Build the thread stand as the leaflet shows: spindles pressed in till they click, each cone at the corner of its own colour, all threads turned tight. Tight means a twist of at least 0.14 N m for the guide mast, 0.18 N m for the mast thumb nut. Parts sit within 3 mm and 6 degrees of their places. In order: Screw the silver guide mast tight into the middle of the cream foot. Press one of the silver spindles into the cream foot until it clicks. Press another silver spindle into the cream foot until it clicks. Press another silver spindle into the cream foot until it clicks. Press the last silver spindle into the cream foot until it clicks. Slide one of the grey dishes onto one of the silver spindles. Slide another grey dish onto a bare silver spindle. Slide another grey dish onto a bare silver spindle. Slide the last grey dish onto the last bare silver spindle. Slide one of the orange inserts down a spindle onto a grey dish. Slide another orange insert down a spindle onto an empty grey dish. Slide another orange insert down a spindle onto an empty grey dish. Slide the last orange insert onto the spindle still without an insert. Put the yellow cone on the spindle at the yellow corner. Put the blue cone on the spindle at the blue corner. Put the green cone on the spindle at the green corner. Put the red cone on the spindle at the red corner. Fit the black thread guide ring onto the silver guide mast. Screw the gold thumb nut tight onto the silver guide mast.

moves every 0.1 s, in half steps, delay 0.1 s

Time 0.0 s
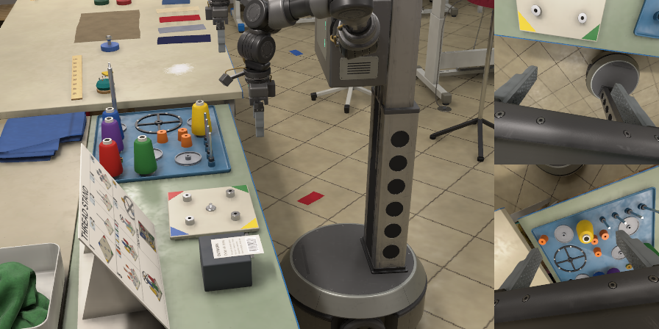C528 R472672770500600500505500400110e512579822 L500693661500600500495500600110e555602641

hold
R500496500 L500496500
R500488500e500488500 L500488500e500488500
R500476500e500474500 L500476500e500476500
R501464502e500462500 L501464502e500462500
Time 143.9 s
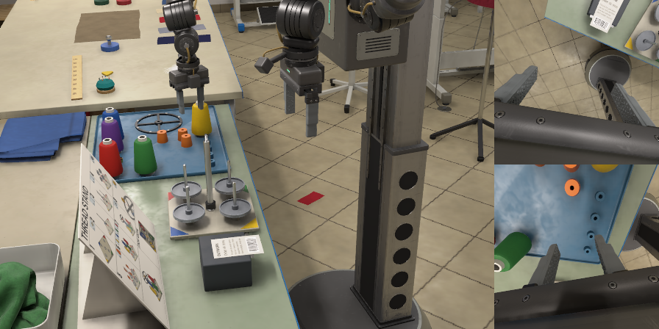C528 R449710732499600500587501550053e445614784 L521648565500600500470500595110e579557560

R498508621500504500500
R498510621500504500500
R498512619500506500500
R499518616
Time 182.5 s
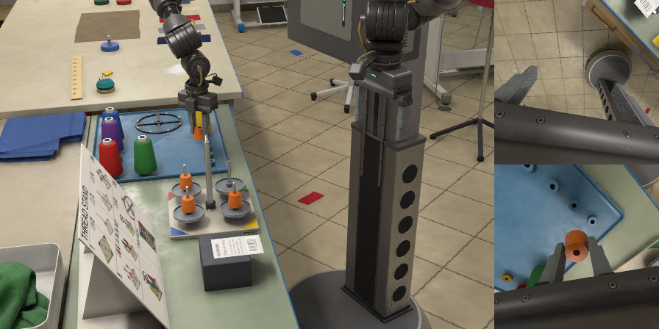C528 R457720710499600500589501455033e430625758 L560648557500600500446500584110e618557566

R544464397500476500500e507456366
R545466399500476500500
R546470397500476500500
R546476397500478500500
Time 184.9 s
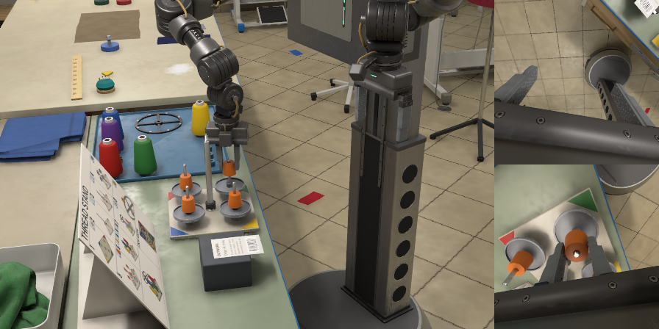C528 R479725659500600500600500491033e445628701 L560648556500600500446500584110e618557567

R501522502
R500512500500500500519
hold
hold
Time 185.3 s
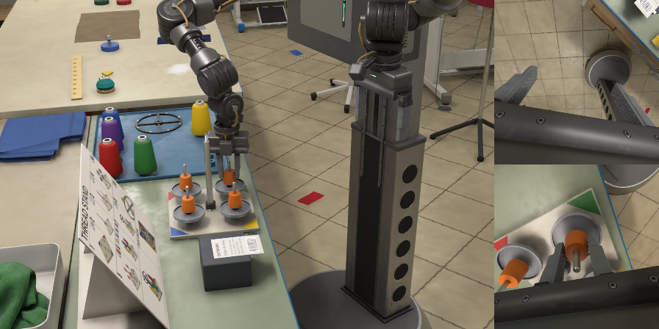C528 R479730659500600500600500491033e446632702 L560648556500600500446500584110e618557566

hold
hold
hold
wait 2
R500470500e496472495
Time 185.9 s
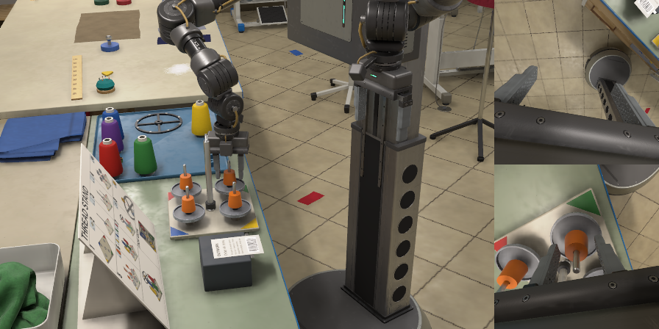C528 R479730659500600500600500491052e446632702 L560648556500600500446500584110e618557566

R501440502
R499420503
R498422510
R491430530
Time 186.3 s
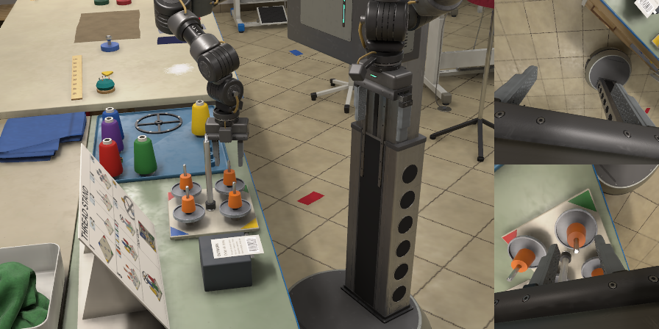C528 R479718659500600500600500491052e445624702 L560648556500600500446500584110e618557566

R486444557501500502520e472444536
R479464586e466454557
R476482604e457472582
R475496616
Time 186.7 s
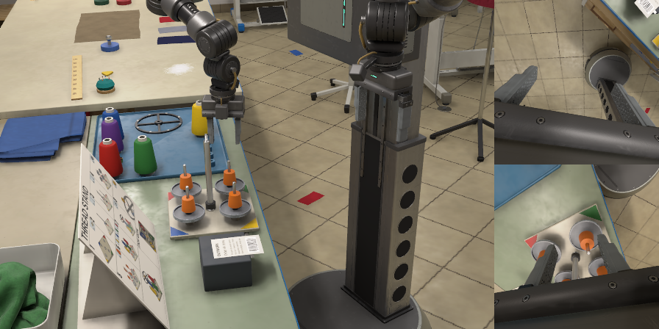C528 R476708672499600500600501491067e439613709 L560648556500600500446500584110e618557567

R475506616
R474512619502502499500
R473514617
R474512614
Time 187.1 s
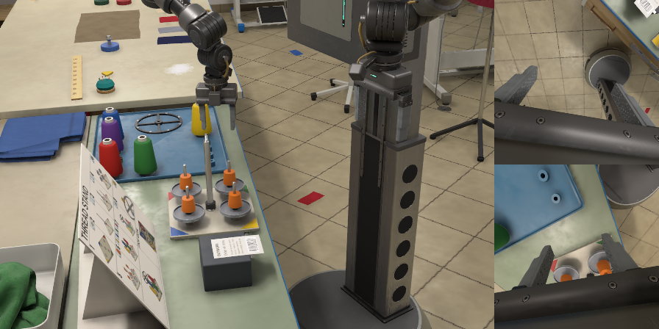C528 R470709697499600500599501490072e431614731 L560648556500600500446500584110e618557566

R473510617e490502631
R471508618e499500642
R470508616e511498648
R470506616
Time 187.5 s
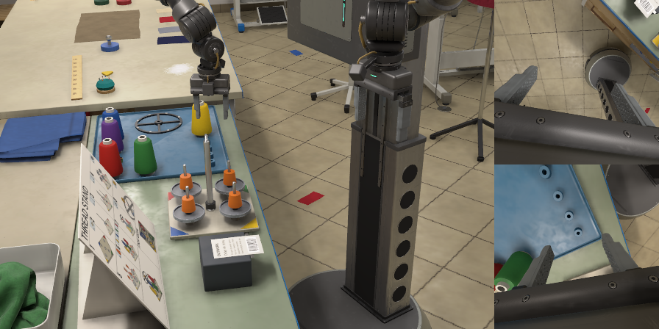C528 R464711720500600500599500490072e429615758 L560648556500600500446500584110e618557566

R468502617
R468502617500502500500
R468502617
R469500610
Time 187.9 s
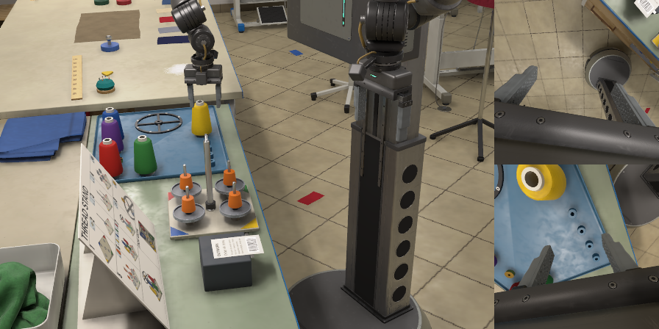C528 R458712744500600500599500489072e437614791 L560648556500600500446500584110e618557566

R474500599
R479500577
R484502553
R490500526
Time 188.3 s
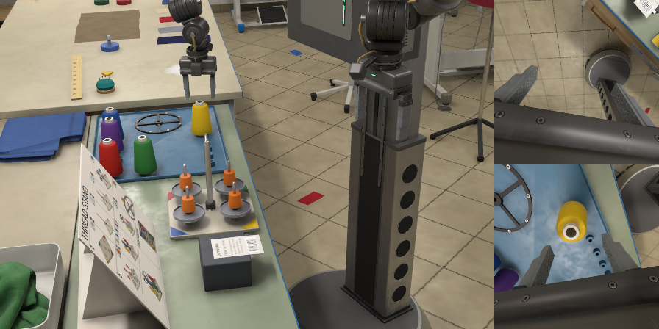C528 R453712762500600500599500489072e453613815 L560648557500600500446500584110e618557566

hold
hold
hold
R500524500
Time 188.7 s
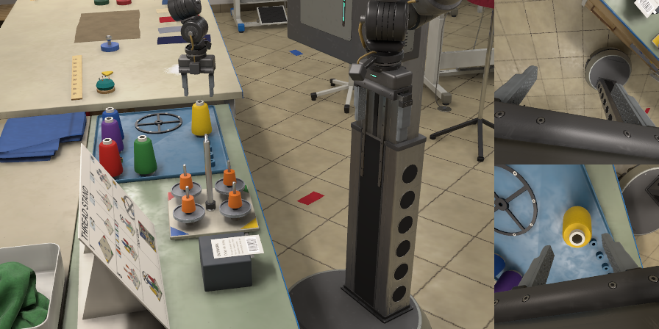C528 R452712765500600500599500489072e456613818 L560648556500600500446500584110e618557566

R500548500
R500562500
R500558500
R500546500
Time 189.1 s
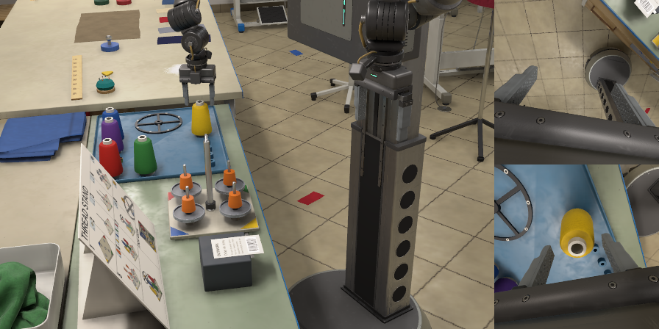C528 R452722765500600500599500489072e453616816 L560648556500600500446500584110e618557566

R502532499
R502520499
R502512499
hold
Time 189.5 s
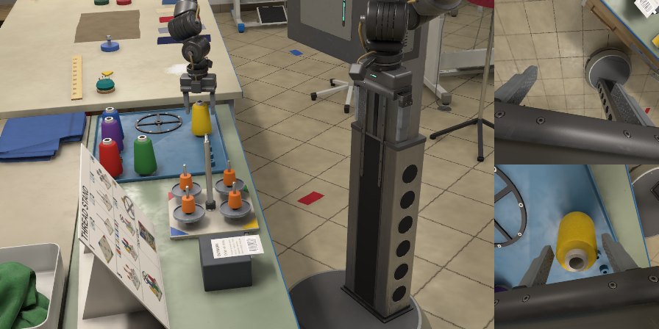C528 R452728765500600500599500489072e452619813 L560648556500600500446500584110e618557566

hold
hold
R500500500500500500460
R500500500500500500460
R500500500500500500460
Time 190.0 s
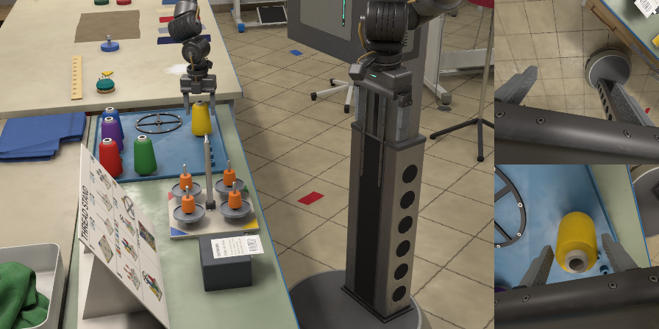C528 R452728765500600500599500489068e451619813 L560648556500600500446500584110e618557566

R500500500500500500460
R500500500500500500490
R500500500500500500490
R501490497500500500490
R501472493
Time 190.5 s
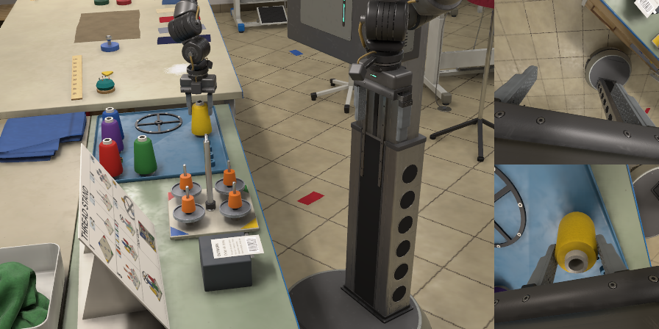C528 R452728765500600500599500489055e451619813 L560648556500600500446500584110e618557566

R504456474
R512448449500502500500
R519448424
R522452405
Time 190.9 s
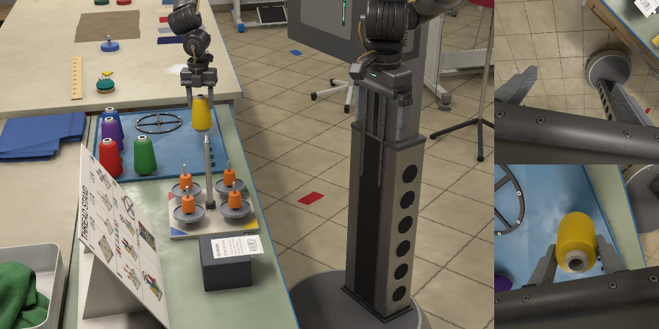C528 R454719758499600500599501488055e450617811 L560648557500600500446500584110e617557566

R524458396
R526462390502502499500e430490365
R529464393e438484359
R529464393500502500500e451478358
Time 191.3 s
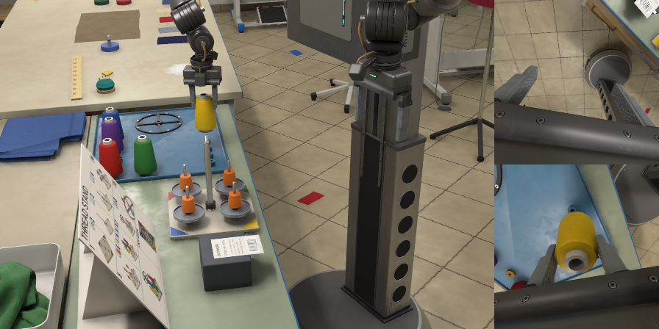C528 R459711736500600500599501487055e437616789 L560648556500600500446500584110e617557566

R532466394e466478358
R534468393499502498500e479476358
R533470391e489456352
R534472393500502500500e504452354
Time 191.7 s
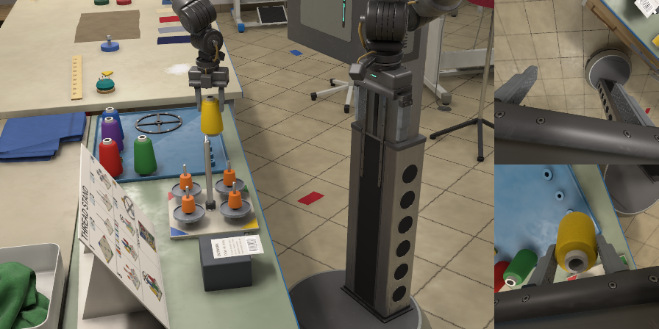C528 R465704714500600500599500486055e429612759 L560648556500600500446500584110e618557567

R534470393e512460368
R537472394500502500500e520476382
R536472393e528478389
R538478394498502501500e532478394
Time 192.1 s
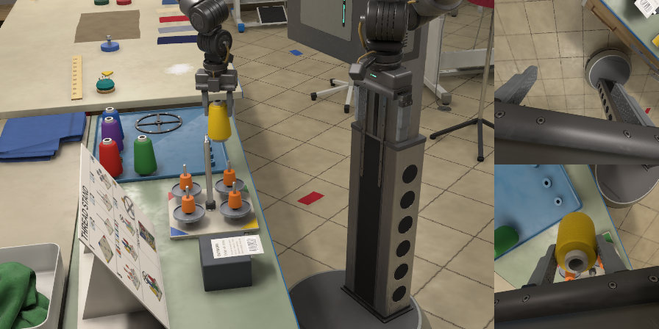C528 R471699695500600501599500485055e431604731 L560648556500600500446500584110e617556566

R536476393498502501500
R533478391
R531482390499502498500
R530486389
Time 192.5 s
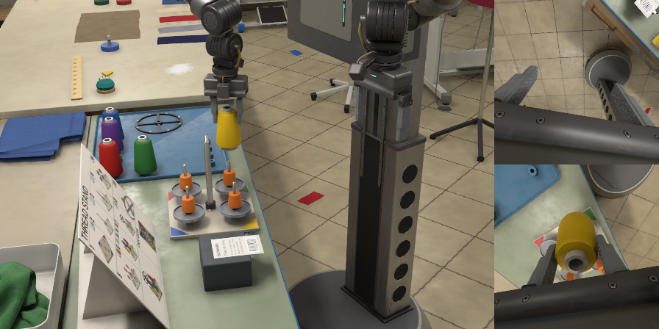C528 R480694670500600501599500484055e439600710 L560648556500600500446500584110e617557566

R523492389498502501500
R516496388e558496422
R506502390498502501500e555500432
R500508395e554506439
